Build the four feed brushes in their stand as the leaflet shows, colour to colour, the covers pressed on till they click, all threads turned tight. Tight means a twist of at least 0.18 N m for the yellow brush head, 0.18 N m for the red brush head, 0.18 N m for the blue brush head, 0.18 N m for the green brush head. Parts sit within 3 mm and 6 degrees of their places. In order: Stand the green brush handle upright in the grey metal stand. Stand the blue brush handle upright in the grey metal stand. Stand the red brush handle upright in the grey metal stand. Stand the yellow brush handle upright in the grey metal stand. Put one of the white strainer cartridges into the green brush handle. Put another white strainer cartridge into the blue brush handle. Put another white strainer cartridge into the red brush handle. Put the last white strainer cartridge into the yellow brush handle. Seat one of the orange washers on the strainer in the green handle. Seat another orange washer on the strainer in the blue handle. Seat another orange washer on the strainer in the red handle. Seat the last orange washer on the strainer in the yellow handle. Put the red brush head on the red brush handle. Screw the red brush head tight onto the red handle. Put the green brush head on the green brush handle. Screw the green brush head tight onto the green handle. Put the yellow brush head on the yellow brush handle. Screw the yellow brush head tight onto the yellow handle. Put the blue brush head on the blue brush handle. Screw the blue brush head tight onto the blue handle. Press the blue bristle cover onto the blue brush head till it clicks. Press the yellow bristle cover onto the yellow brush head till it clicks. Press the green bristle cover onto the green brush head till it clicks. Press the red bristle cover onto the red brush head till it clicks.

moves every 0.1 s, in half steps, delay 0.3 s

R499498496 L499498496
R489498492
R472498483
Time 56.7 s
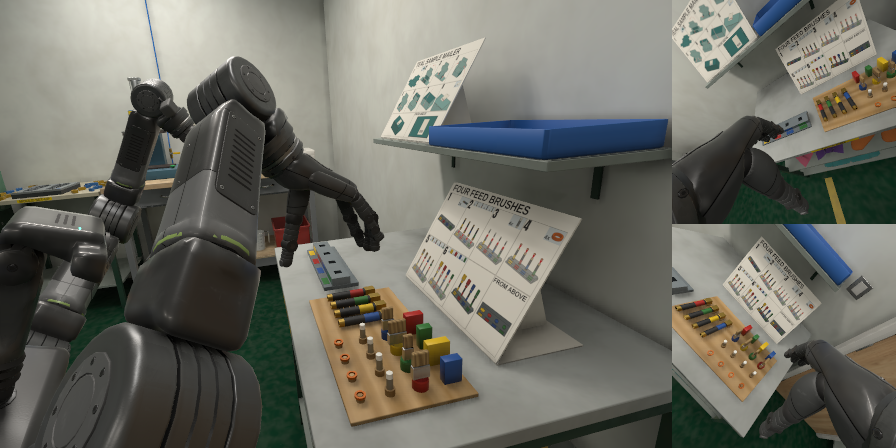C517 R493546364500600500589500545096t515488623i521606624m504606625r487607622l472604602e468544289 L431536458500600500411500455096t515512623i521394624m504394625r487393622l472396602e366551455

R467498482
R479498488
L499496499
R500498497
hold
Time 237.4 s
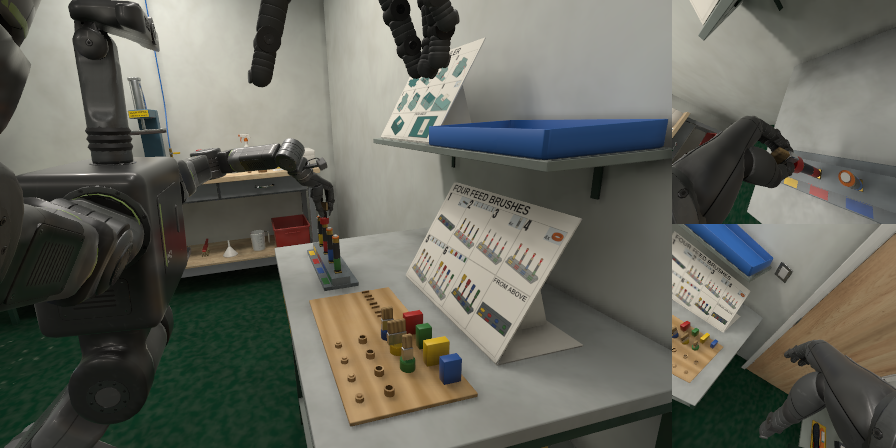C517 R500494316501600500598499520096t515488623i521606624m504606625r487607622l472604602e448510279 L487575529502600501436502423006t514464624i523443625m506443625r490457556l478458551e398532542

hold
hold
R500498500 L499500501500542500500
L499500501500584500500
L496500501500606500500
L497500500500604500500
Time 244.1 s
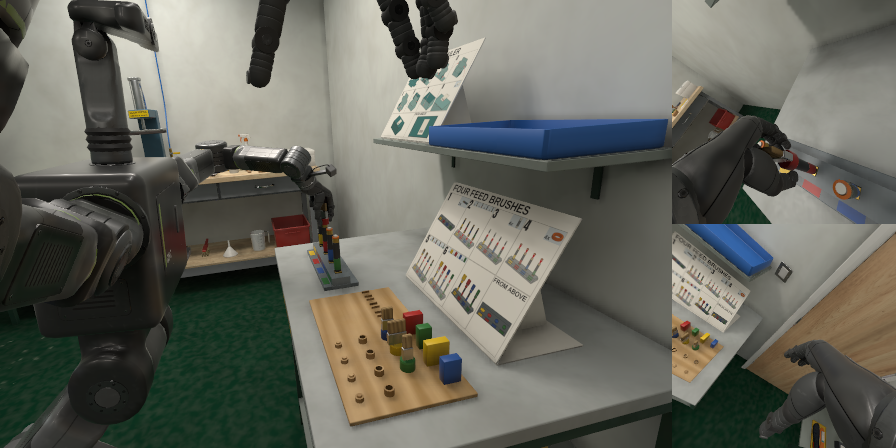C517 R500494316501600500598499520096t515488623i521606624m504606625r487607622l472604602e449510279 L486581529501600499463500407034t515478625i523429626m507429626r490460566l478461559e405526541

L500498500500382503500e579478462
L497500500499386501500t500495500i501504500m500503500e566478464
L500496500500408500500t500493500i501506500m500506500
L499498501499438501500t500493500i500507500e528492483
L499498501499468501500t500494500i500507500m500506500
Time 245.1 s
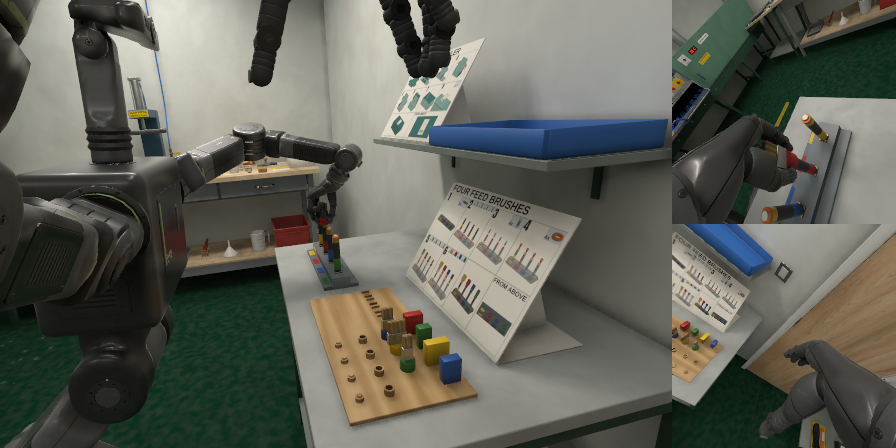C517 R500494316501600500598499520096t515488623i521606624m504606625r487607622l472604602e448510279 L487580529500600500589500454023t514473626i524436626m507434626r490460566l478461559e435517529

Lt502485496r500500497l501499498
Ll501499498
Lr500500497l500500498
Ll500500498
L497498500r500499497l500500498
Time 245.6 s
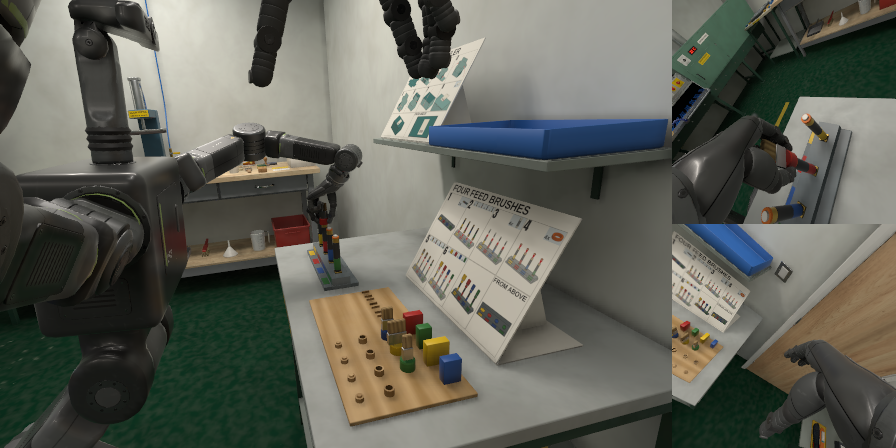C517 R500494316501600500598499520096t515488623i521606624m504606625r487607622l472604602e448510279 L487581529500600500589500454021t514471624i524436626m506434625r490460562l479460556e435517529

hold
Lr500499498l500499498
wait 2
L499498501500514500500t502482495i499509497m500508497r499499499l500499500
L499496501500534500500t502480494i499510497m500510496
L499498501500568500500i499511497r500499499e472488512
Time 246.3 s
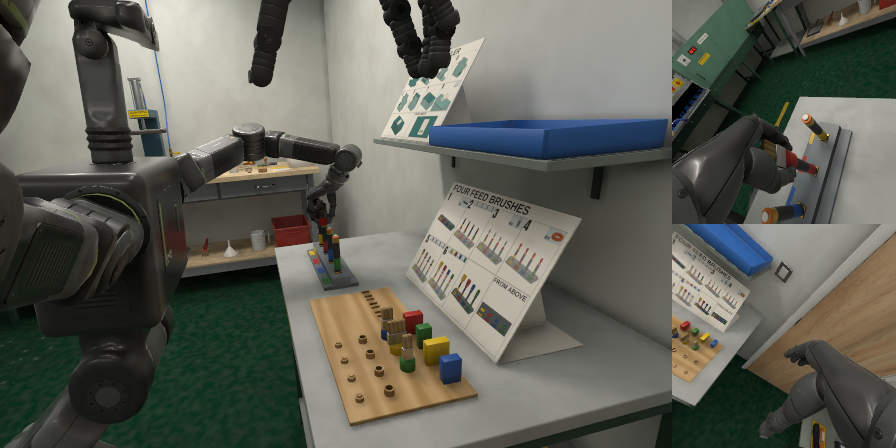C517 R500494316501600500598499520096t515488623i521606624m504606625r487607622l472604602e448510279 L486581529500600500589500454021t514471624i524436626m506435625r490459557l478459551e435517529

L500498500500594500500r500499499
L497498500500612500500t502479493
L497498500500616500500e423502533
L497498500500618500500
L499498499500618500500
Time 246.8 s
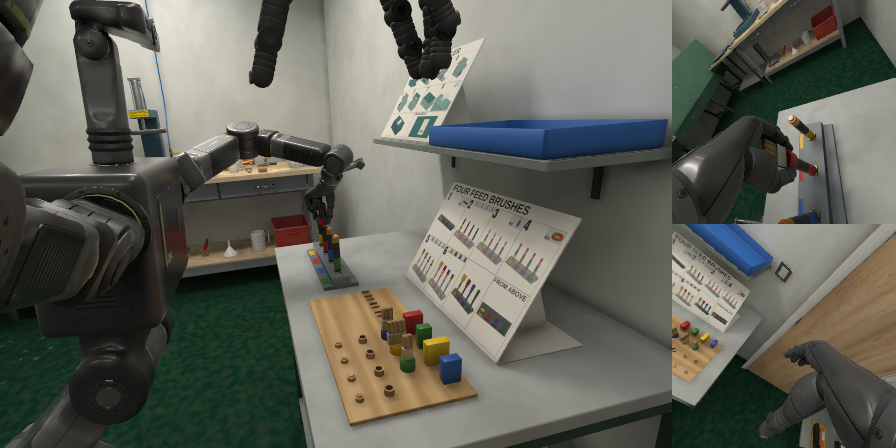C517 R500494316501600500598499520096t515488623i521606624m504606625r487607622l472604602e449510279 L487581529500600500556500417021t515471624i525436626m506435625r490457556l478458551e430515531

L499498499499618499500e390558535
L499498501499618499500
L497498503500616500500
L499498501500616500500t500480493
L500498500499610499500
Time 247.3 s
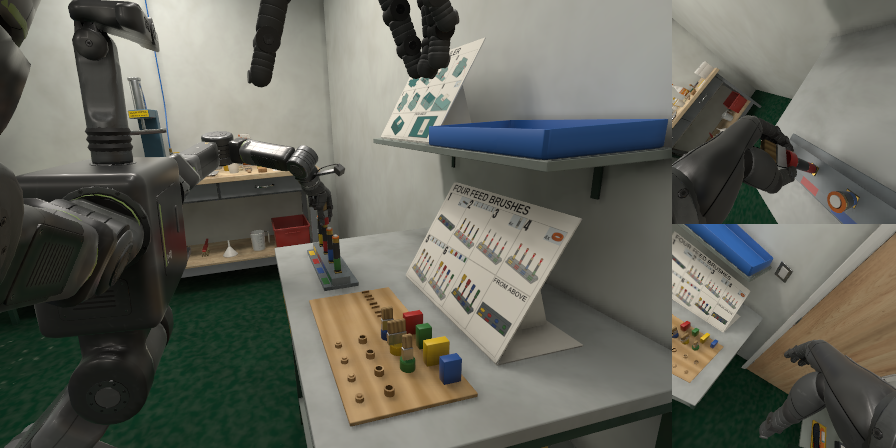C517 R500494316501600500598499520096t515488623i521606624m504606625r487607622l472604602e449510279 L486581529500600500461499408020t515471624i525436626m506435625r490457556l478458551e409521539

L500498503499604499500
L500498503499598499500
L501498501499594499500
L501498501497594500500
L501498501497594500500
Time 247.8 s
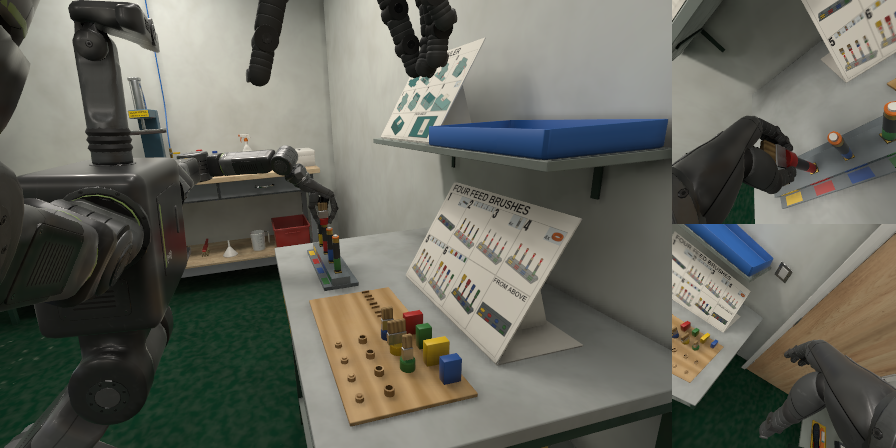C517 R500494316501600500598499520096t515488623i521606624m504606625r487607622l472604602e449510279 L486581529499600501403500476020t515471624i525436626m506435625r490457556l478458551e387534541

L501498501497594500500
L501498501499600501500
L501498501499608501500
L503498500500614500500
L503498500500618500500
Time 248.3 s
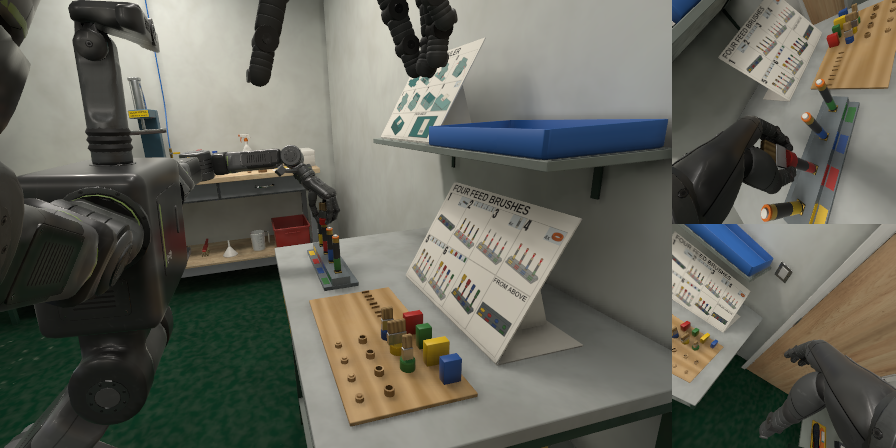C517 R500494316501600500598499520096t515488623i521606624m504606625r487607622l472604602e449510279 L486581529500600501415500552020t515471624i525436626m506435625r490457556l478458551e389533541

L501498499500620500500e617476480
L501498499499618501500
L500498500501618501500e610478465
L500498500501618501500t501481494i497511496m500509496
L499498499501592501500t501491498i499505499m500504499e570482468
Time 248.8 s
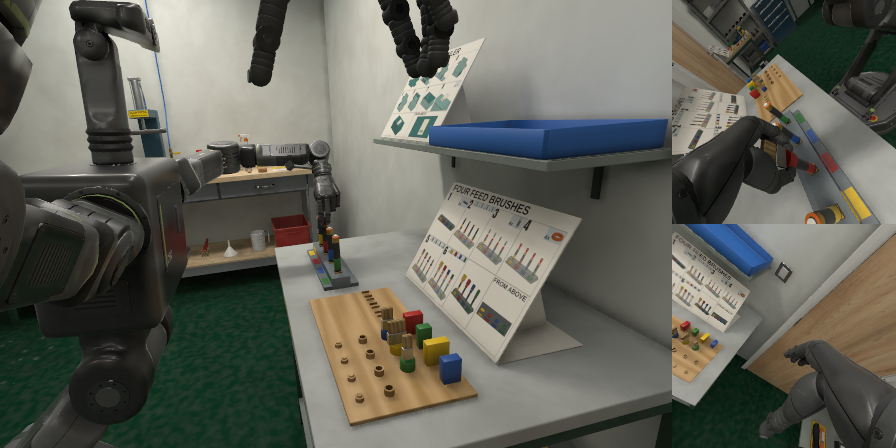C517 R500494316501600500598499520096t515488623i521606624m504606625r487607622l472604602e449510279 L486581529501600500494500600020t515471624i525436626m506435625r490457556l478458551e411528540

L499498499500548503500t500501500i501500500m499500500
L499496501501514501500i501499500m500499500
Lt499501500i500498500m500498500
Lt499501500i500498500m500498500
Lt500503500i500497500m500497500
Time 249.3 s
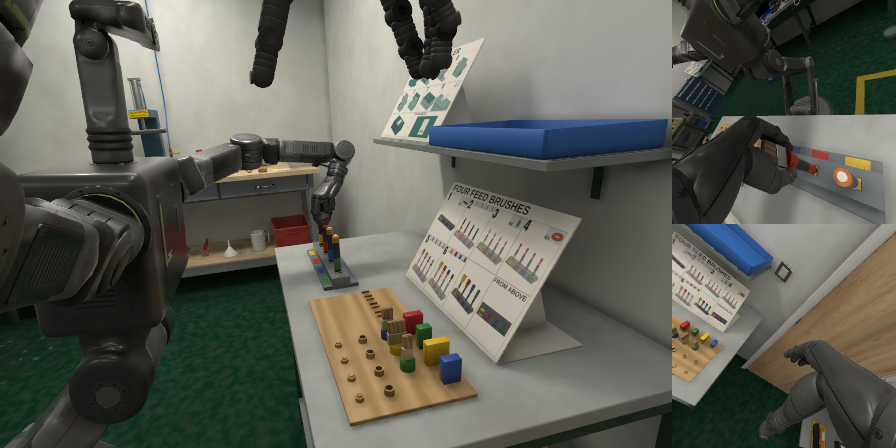C517 R500494316501600500598499520096t515488623i521606624m504606625r487607622l472604602e448510279 L487581529500600499560500580023t515473625i525435626m506434626r490457556l478458551e431524533

Lt500504500i499495500m500496500r500501502l500500502
Lm500498500r500502506l501502505
Lr500501504l500501503
Ll501502505
L497500500500474500500r500500502
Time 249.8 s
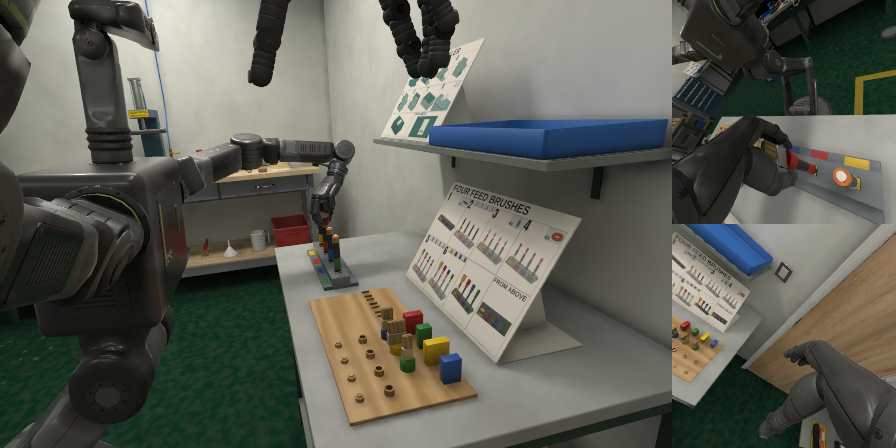C517 R500494316501600500598499520096t515488623i521606624m504606625r487607622l472604602e448510279 L487581529500600500560500580032t514476625i525430626m506429626r490458557l478458552e431524533

L497500500500432500500
L499500501500400500500r500500502l500500502
L499498501500388500500r500500502e404508535
L499496501501388499500r500500502
L497496500500386497500r500500502
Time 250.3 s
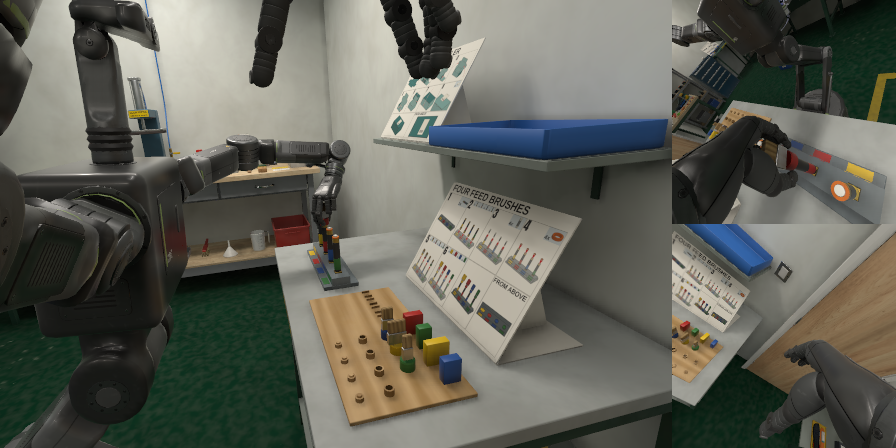C517 R500494316501600500598499520096t515488623i521606624m504606625r487607622l472604602e448510279 L486581529500600500536500593033t514477625i524429626m506429626r490459562l479461558e428525535

L499498499500384497500
L499498499499384499500r500501501
L500498500499390499500r500501501
L501496499500394497500
L501496499500400497500
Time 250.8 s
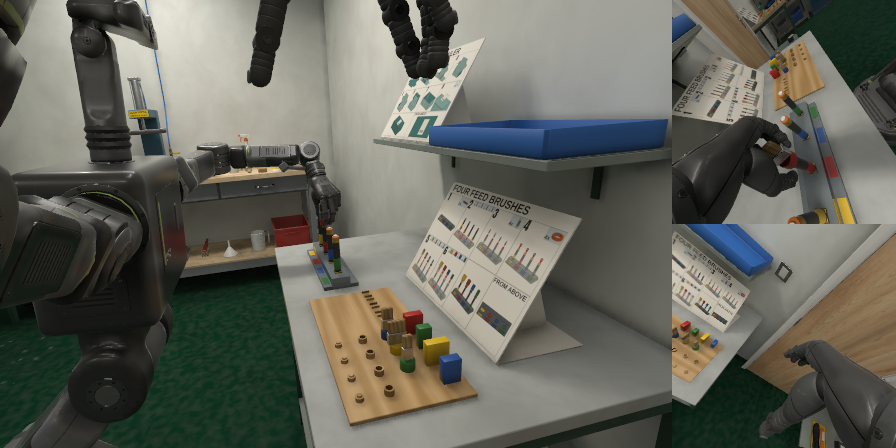C517 R500494316501600500598499520096t515488623i521606624m504606625r487607622l472604602e448510278 L486581529499600501445499584033t514477625i524429626m506429626r490459565l478461560e403528541

L501496499500404497500
L501500499500404500500
L501500499500404500500
L503498500500406500500
L503498500500400500500
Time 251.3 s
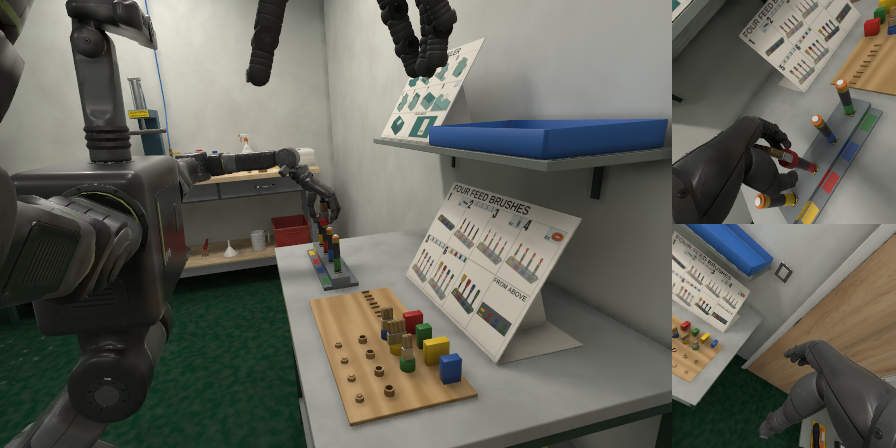C517 R500494316501600500598499520096t515488623i521606624m504606625r487607622l472604602e448510278 L486581529500600500401500513033t514477625i524429626m506429626r490460566l478461560e386534541

Re499500501 L503500500500394500500e562470502
L501500501500388500500
L500498503503384500500
L500498500501386501500e610452485
L501500499500386503500
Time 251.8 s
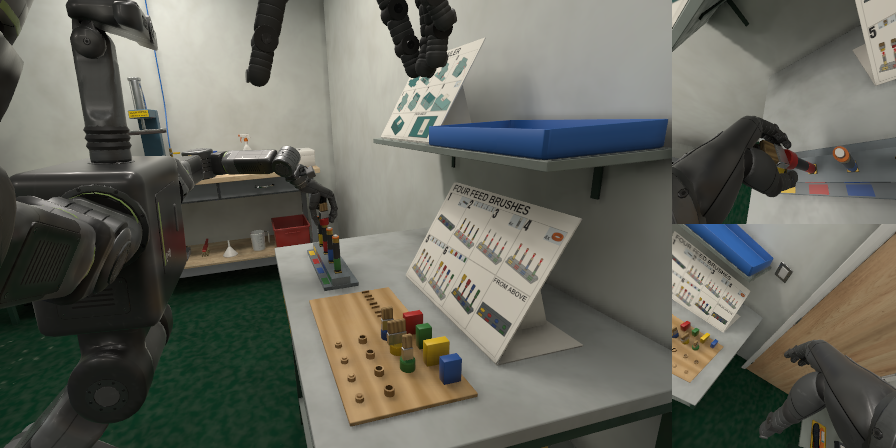C517 R500494316501600500598499520096t515488623i521606624m504606625r487607622l472604602e448510278 L486581529500600499424499435033t514477625i524429626m506429626r490460566l478461560e391532542

L501498501500386503500e611460469
L500500500500384503500
L499498501500386503500
L497500500499386504500e580484464
L500500500500400503500t501494500i500507500m500506500
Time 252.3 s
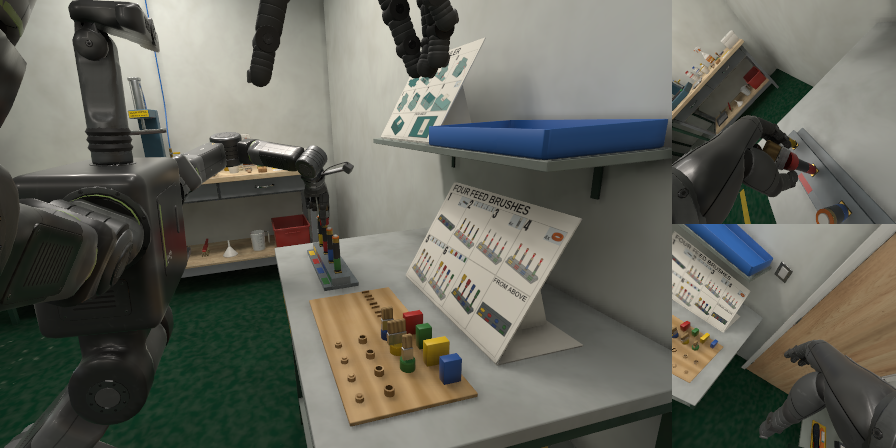C517 R500494316501600500598499520096t515488623i521606624m504606625r487607622l472604602e448510279 L486581529501600500509500400033t514477625i524429626m506429626r490460566l478461560e415522538

L500496500501426501500e541482476
L499498501500456500500t500495500i500508500m500506500
L499498501t500500499i500508499m500506499
Lt500494498i499504498m500503498
L497498500500500500500t502485496i498505498m500505497r500500498l501500498
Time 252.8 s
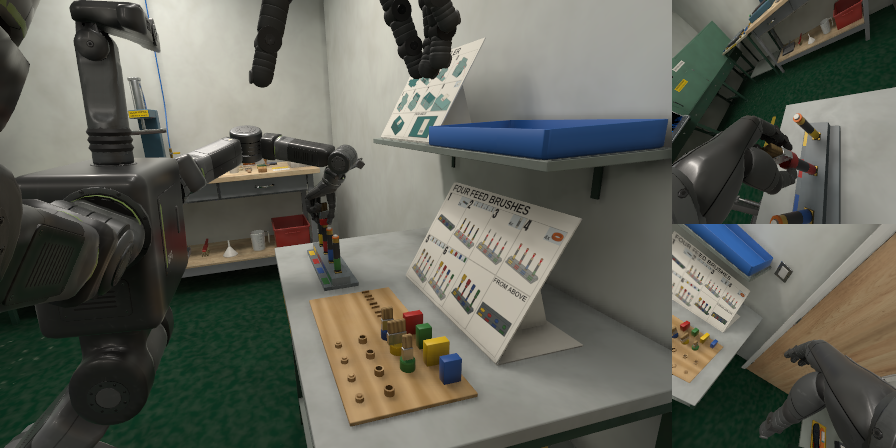C517 R500494316501600500598499520096t515488623i521606624m504606625r487607622l472604602e448510279 L486581529500600501578501437024t515473625i524434626m506434626r490460566l478461560e432518531

Lt503477494i498507498m500506497r500500497
Li498509497m500508497r500500497l501500497
L500498500t502480494i499511496m500509496r500500497
L500498500500502500500m500510496r500500497l501500498
L500498500500514500500r500500497l500500498
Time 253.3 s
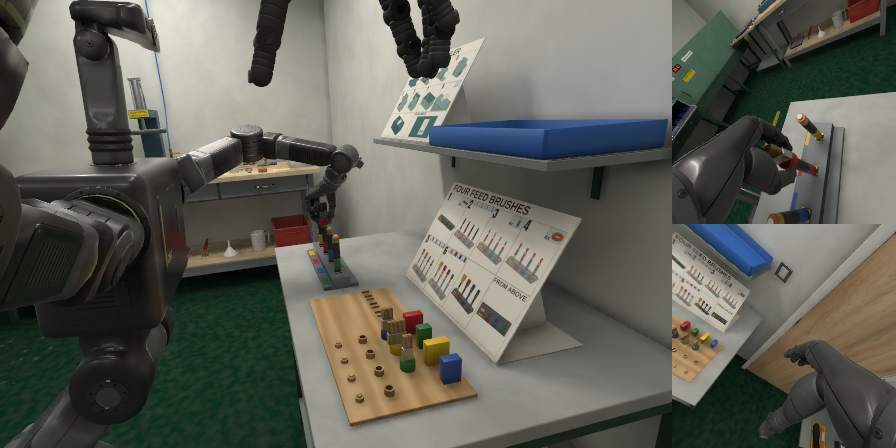C517 R500494316501600500598499520096t515488623i521606624m504606625r487607622l472604602e448510279 L486581529500600500580500440021t515471624i524436626m506436625r490460564l479461558e433518531

L500498500500534500500r500500497l500500498e489488503
L499498501500566500500
L499498501500596500500r500499497l500499498
L497498500500612500500
L497498500500616500500e413510535
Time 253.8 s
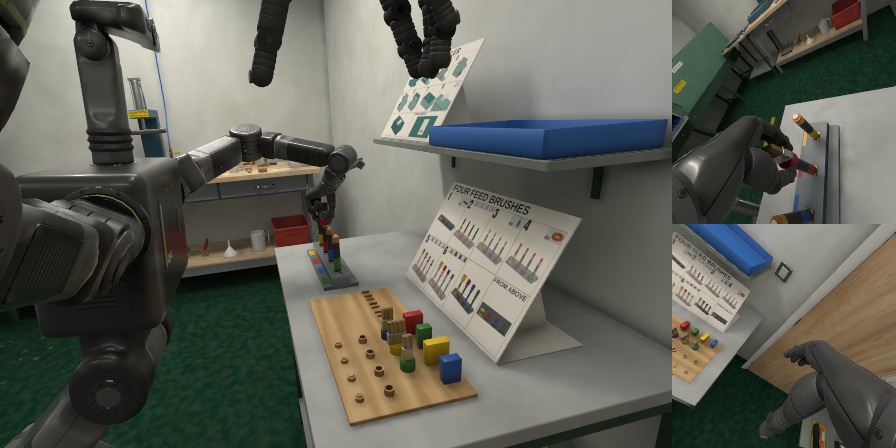C517 R500494316501600500598499520096t515488623i521606624m504606625r487607622l472604602e448510279 L487581529500600500571500429021t515472624i525436625m506436625r490460559l479461554e432517531

L499498501500618500500r500499499l500499499
L500498500500618500500
L499498501500618500500
L499498501499616499500r499499499l500499499
L499498501499614499500
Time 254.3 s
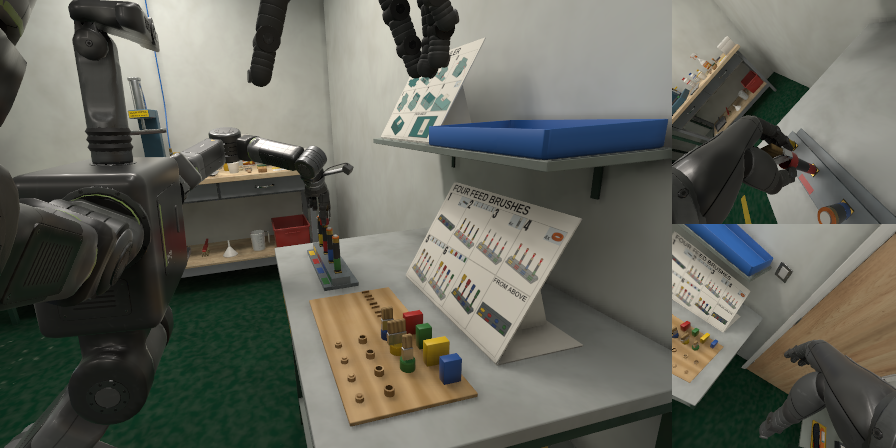C517 R500494316501600500598499520096t515488623i521606624m504606625r487607622l472604602e448510279 L487581529500600500484500401020t515472624i525436625m506436625r490459557l478459552e415518538

L500498500499610499500
L500498500499604499500
L501498501499598499500
L501498501499594499500
L501498501499594499500
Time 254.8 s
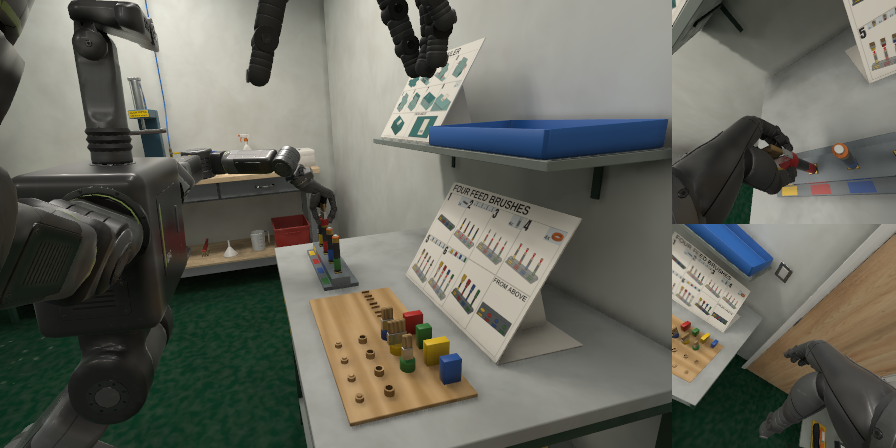C517 R500494316501600500598499520096t515488623i521606624m504606625r487607622l472604602e448510279 L486581529499600500410499456020t516472624i525436625m506436625r490458556l478458551e390532541

L501498501499594499500
L501498501499596499500
L501498501500598500500
L501498501500606500500
L501498499500612500500
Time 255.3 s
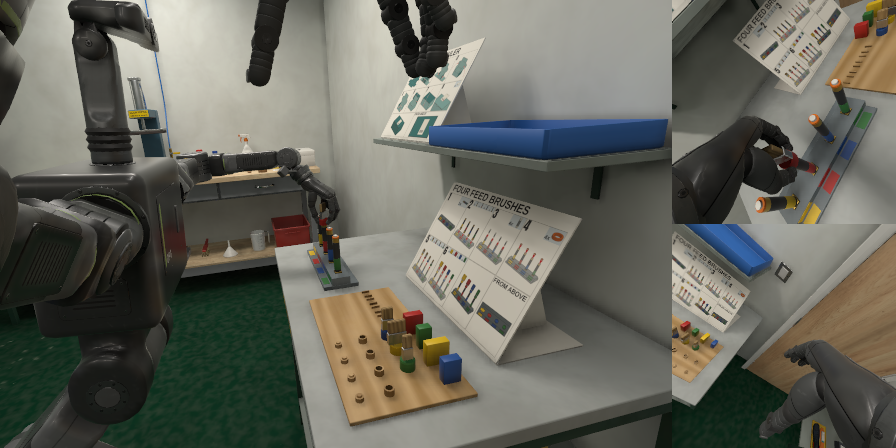C517 R500494316501600500598499520096t515488623i521606624m504606625r487607622l472604602e448510278 L486581529500600500406500534020t516472624i525436625m506436625r490458556l478458551e387534541

L501498499500618500500e607472488
L501498499500618500500
L501498499500620500500e619478473
L501498499499620501500
L500498500501620501500e603482461
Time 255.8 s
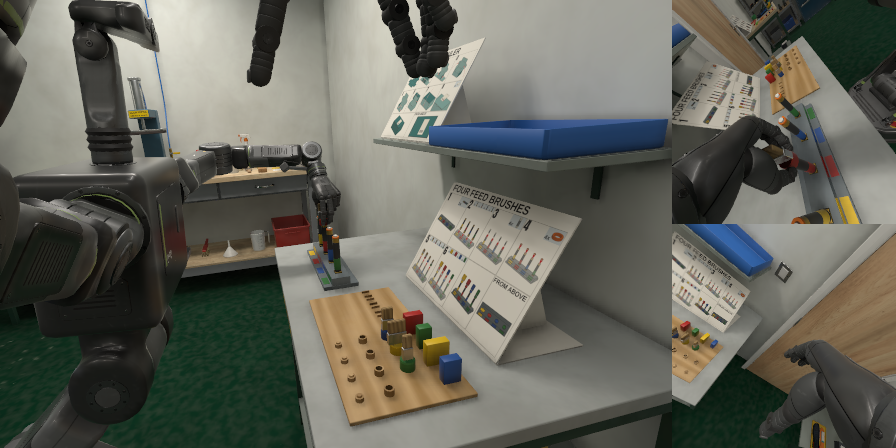C517 R500494316501600500598499520096t515488623i521606624m504606625r487607622l472604602e448510279 L486581529500600500469500595020t516472624i525436625m506436625r490458556l478458551e405528541

L499498499501620501500
L497498500501594501500t501490498i499505499m500505499e562482468
L497498500501552501500t500499500i500500501m500501500
Lt500501500i500499500m500499500
L497498503501502501500t499501499i500499499m500498499
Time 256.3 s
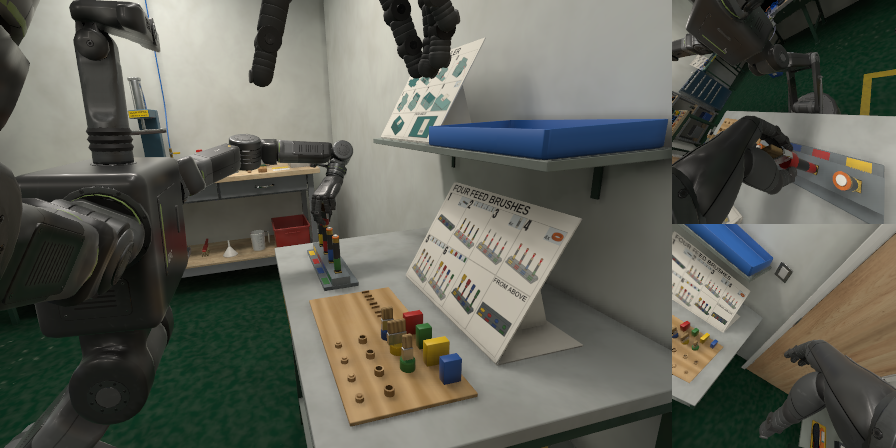C517 R500494316501600500598499520096t515488623i521606624m504606625r487607622l472604602e448510279 L487581529501600499562500578021t516472624i525436625m506436625r490458556l478458551e430524534

Lt499502499i500498499m500498499
Lt500502500i500497500m500497500
Lt500504500i499495500m500495500r500500503l501502502
Lt500502500m500496500r500501503l500501503
Lt499501500m500498500r500502507l501502505
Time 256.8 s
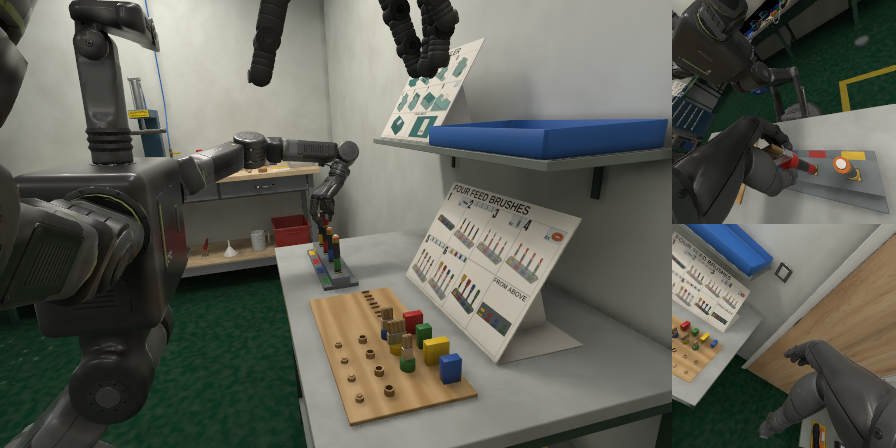C517 R500494316501600500598499520096t515488623i521606624m504606625r487607622l472604602e448510279 L487581529500600499573500569026t516475624i525433625m506433625r490458556l478458551e434523531

Lr500501505l500501504
L499500499501478499500r500500504
L499500499501438499500r500500502l500500502
L497498500500404500500r500500502
L497498503499390501500r500500502l501500502e420508536
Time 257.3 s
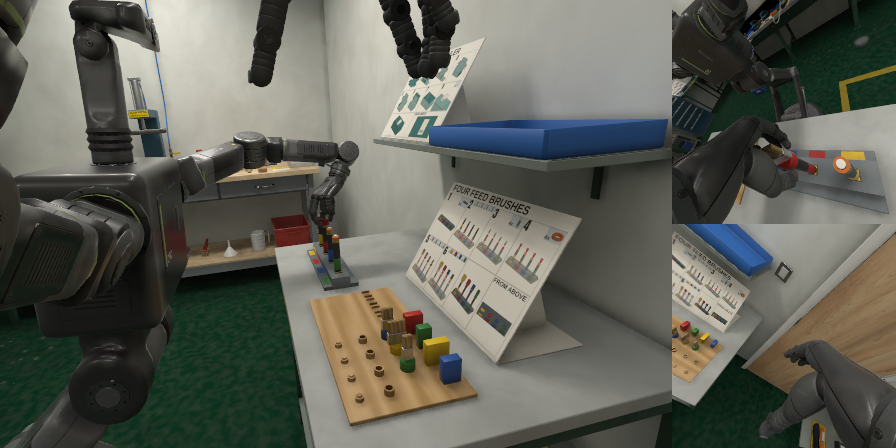C517 R500494316501600500598499520096t515488623i521606624m504606625r487607622l472604602e448510279 L487581529500600500572500569033t515477624i524429625m507429625r490460563l478460556e434523531

L497498503499386499500
L499498501499386499500
L497498500499386499500l500501501
Re500502500 L499496499499386499500e388518520
L499496499501388499500
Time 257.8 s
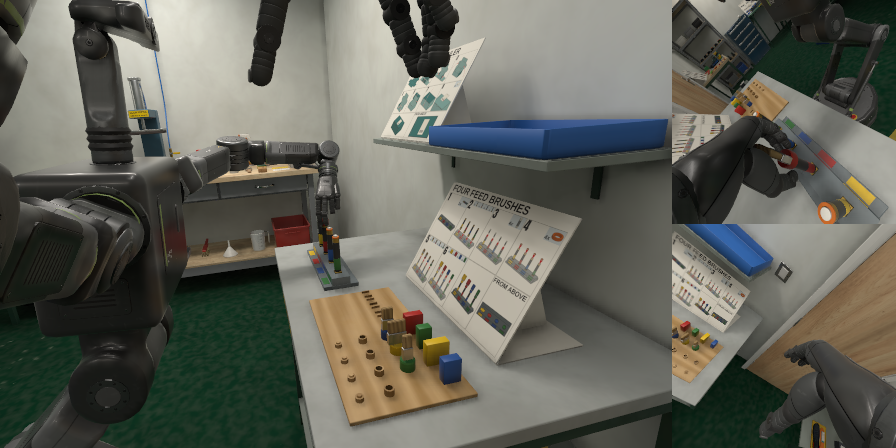C517 R500494316501600500598499520096t515488623i521606624m504606625r487607622l472604602e448510278 L487581529500600501499499600033t515477624i524429625m507429625r490460566l479460559e419525538

L500498497500392497500
L500498497500396497500
L500498500499402499500
L501496499499402499500
L501498499500404500500
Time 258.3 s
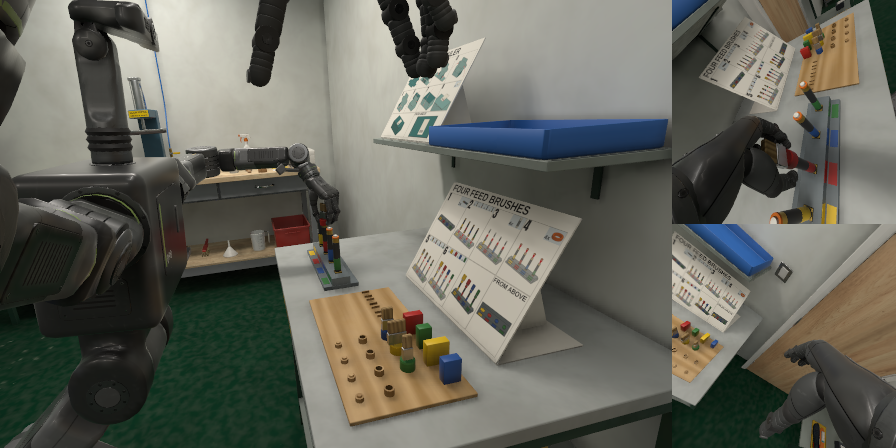C517 R500494316501600500598499520096t515488623i521606624m504606625r487607622l472604602e448510279 L486581529500600500419499559033t515477624i524429625m507429625r490460566l478461560e394530542

L501500499500404500500
L501500501500404500500
L501500501500402500500
L503498500500396500500e558466501
Re509502503 L503498500500390500500
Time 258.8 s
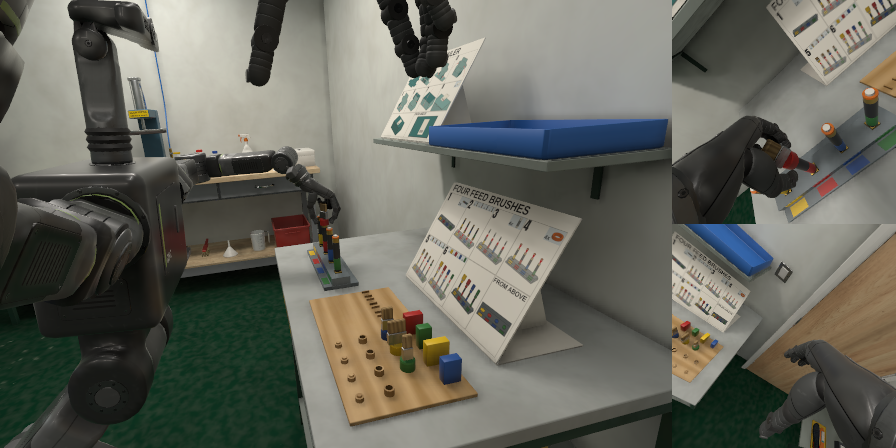C517 R500494316501600500598499520096t515488623i521606624m504606625r487607622l472604602e448510279 L486581529500600500402500482033t515477624i524429625m507429625r490460566l478461560e385535541

L503498500501388501500e600444492
L500502500500386503500
L501498501501386501500e614444475
L499500501500384503500
L499500501500386503500
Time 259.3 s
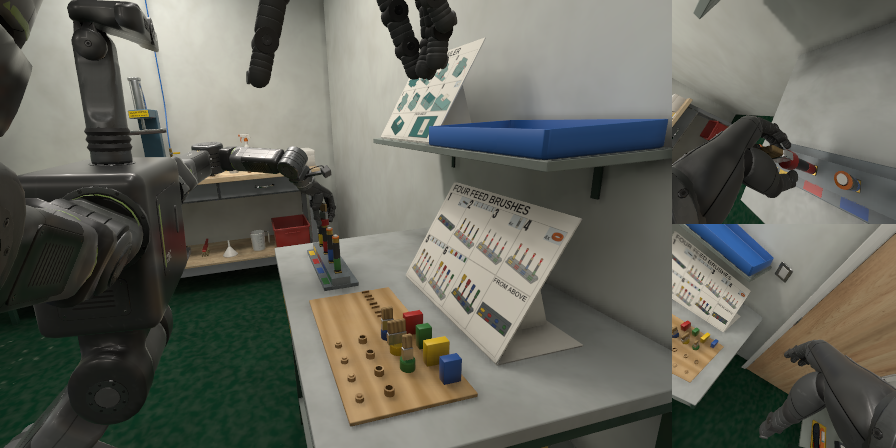C517 R500494316501600500598499520096t515488623i521606624m504606625r487607622l472604602e449510279 L486581529501600499452500413033t515477624i524429625m507429625r490460566l478461560e399528541

L500500500500384503500e593484465
L500500500500386503500
L500498500500384503500e572486464
L497498500499396501500t500496500i500504500m500504500e551486471
L500496500500420500500m500505500e535480476
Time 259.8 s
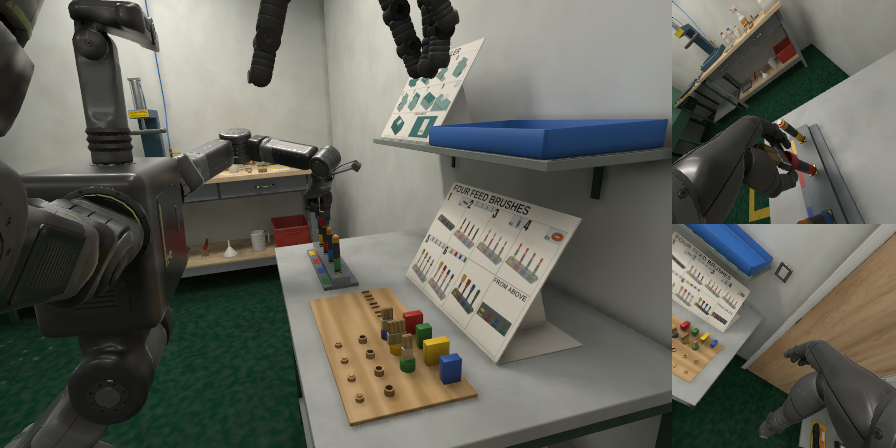C517 R500494316501600500598499520096t515488623i521606624m504606625r487607622l472604602e449510279 L487581529501600500544500410033t515477624i524429625m507429625r490460566l478461560e424519535

L499498501500452500500t500496500i500505500m500505500
L499498501500478500500t500496500i500505500m500505500
L497500500t500501500i500505500m500505500
Lt501498500i499501500m500501500
Lt501489497i499503499m500503498r500500498l501499498
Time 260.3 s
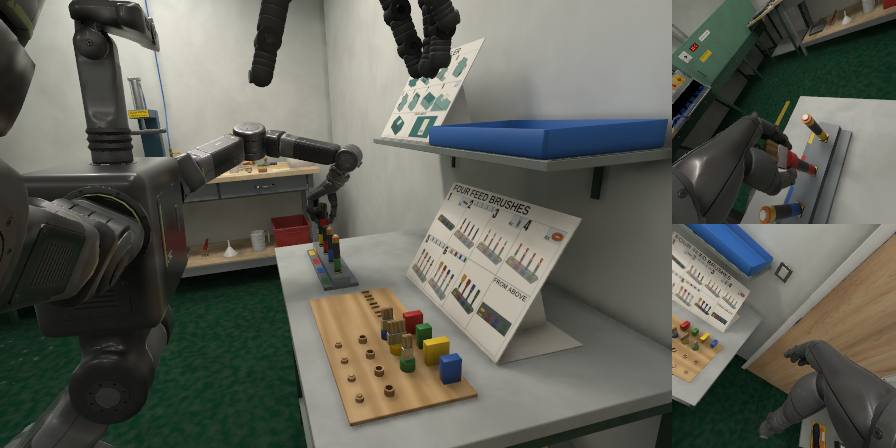C517 R500494316501600500598499520096t515488623i521606624m504606625r487607622l472604602e449510279 L487581529500600501590500457025t515474624i524434625m507434625r490460566l478461560e435516529

Lt502480495i499505498m499506497r500500497
Lt502479494i499508497m499508496r500500497l501499497
Li499510497m499510496r500500497
Li498511497r500500497l500500498
Lr500500497l500500498
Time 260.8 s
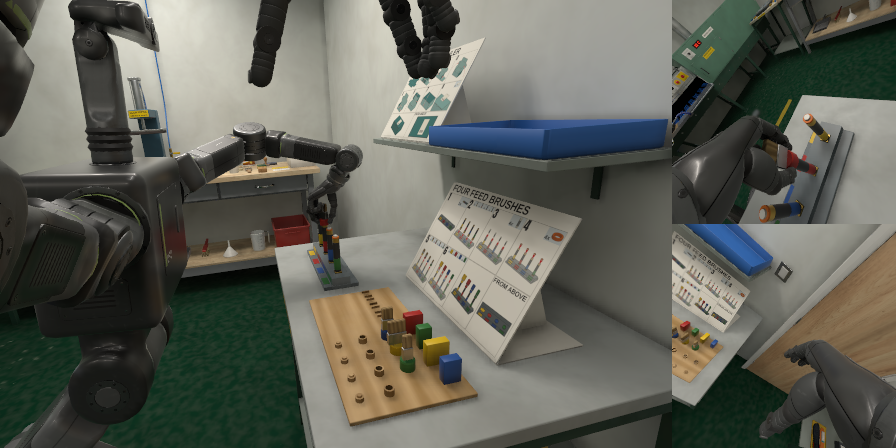C517 R500494316501600500598499520096t515488623i521606624m504606625r487607622l472604602e449510279 L487581529500600500591500458022t515472624i524435625m506435625r490460564l479460558e436517529

L499498501500506500500i498510497r500500497l500500498
L499500501500518500500e494490500
L499500501500542500500r500499497l500499498
L499500501499576501500
L499500501500604500500
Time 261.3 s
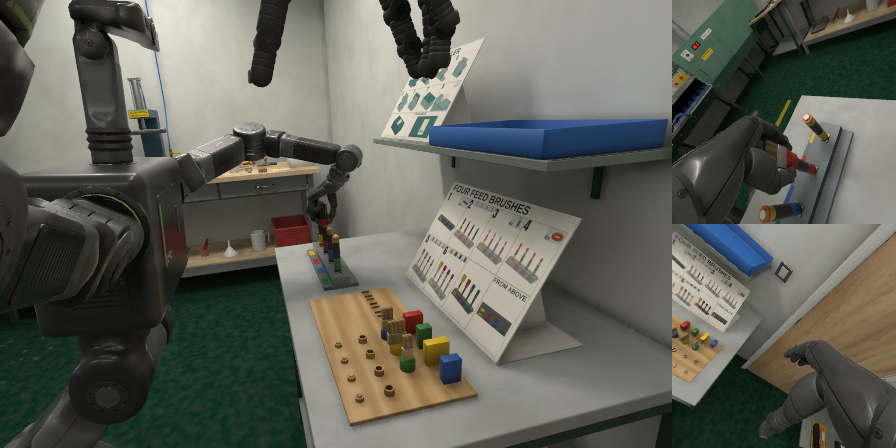C517 R500494316501600500598499520096t515488623i521606624m504606625r487607622l472604602e449510279 L487581529500600500590500456021t515472624i524435625m505436625r490460559l479460554e436517529

L499500501500618500500t500481494r500499499l500499498e435494529
L497500500500620500500
L497500500500622500500
L499500499500618500500m501508497r500499499e394552542
L499500501500618500500
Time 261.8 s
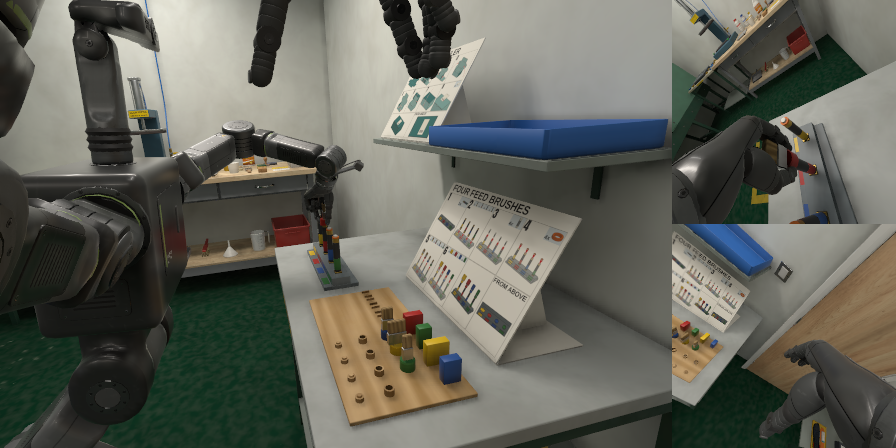C517 R500494316501600500598499520096t515488623i521606624m504606625r487607622l472604602e449510279 L487581529500600500537500407021t516472624i524435625m505436625r490458557l478459552e427515533

L500500503500618500500
L499500501499618499500
L499500501499616499500
L499500501499612499500
L500500503499604499500
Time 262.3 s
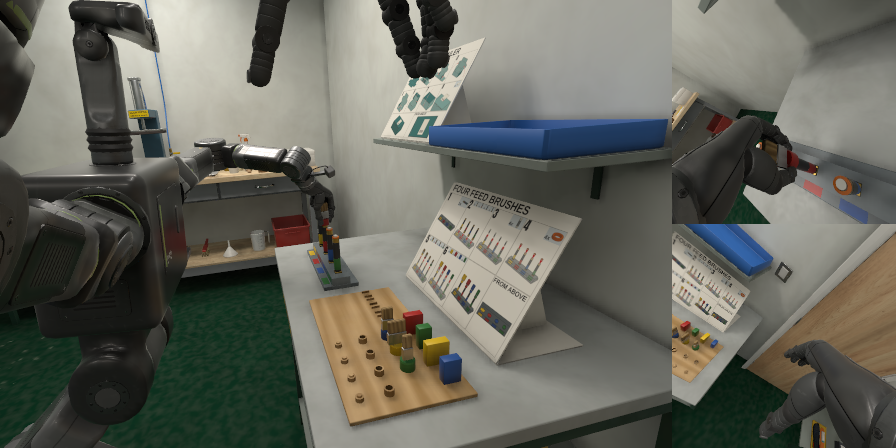C517 R500494316501600500598499520096t515488623i521606624m504606625r487607622l472604602e449510279 L486581529499600500441500419021t516472624i524435625m506436625r490457556l478458551e402525541

L501500501499598499500t499481494
L501500501499594499500
L501500501497592500500
L500500503497594500500
L501500501499598501500
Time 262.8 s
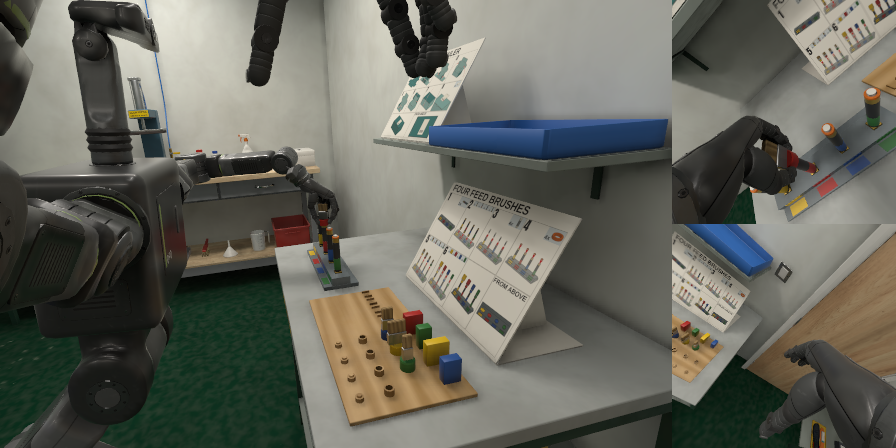C517 R500494316501600500598499520096t515488623i521606624m504606625r487607622l472604602e449510279 L486581529500600501400500496021t515471624i524436625m506436625r490457556l478458551e385535541

L501500501500602500500
L503500500500608500500
L501500501500614500500e602468490
L503500500500620500500
L500500500500620500500
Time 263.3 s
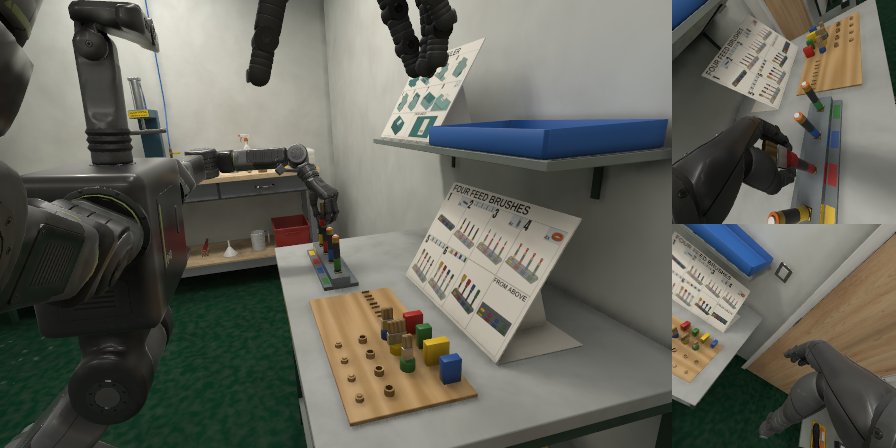C517 R500494316501600500598499520096t515488623i521606624m504606625r487607622l472604602e449510279 L486581529500600500428500570021t515471624i524436625m506436625r490457556l478458551e393532542

L500500500500622500500e614484469
L500500500501622501500
L500500500501620501500t500483495i499509498e599482459
L500500500501588501500t500492498i499504499m500504499
L499498501501544501500t500501500i500499500m500499500
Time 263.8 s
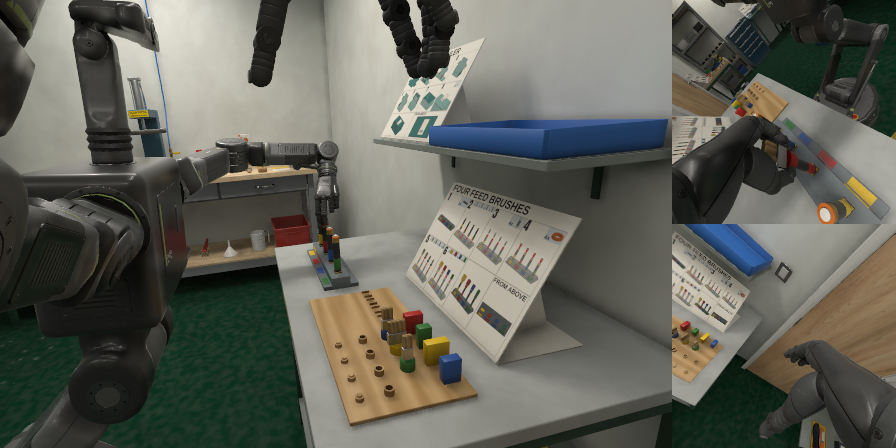C517 R500494316501600500598499520096t515488623i521606624m504606625r487607622l472604602e449510279 L486581529501600499520501598021t514471624i524436625m506436625r490457556l478458551e419526538

hold
Lt500501500i500499500m500498500
Lt500502500i500498500m500498500
Lt500503500i500496500m500496500
Lt500503500
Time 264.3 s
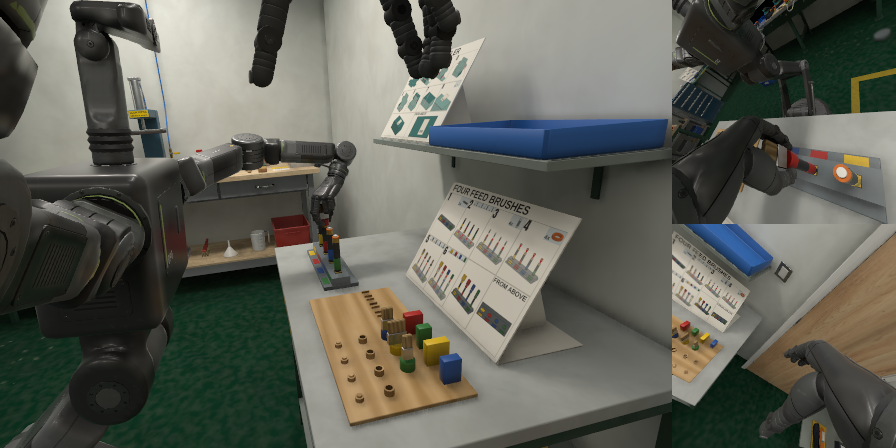C517 R500494316501600500598499520096t515488623i521606624m504606625r487607622l472604602e449510279 L487581529500600499564501577024t515473624i524434625m506434625r490457556l478458551e432524532

Lr500501502l500501501
Lm500499500r500501504l500501504
Li499499500l500501503
L500498500500470500500r500501506l501501505
L500498500500428500500e455502523
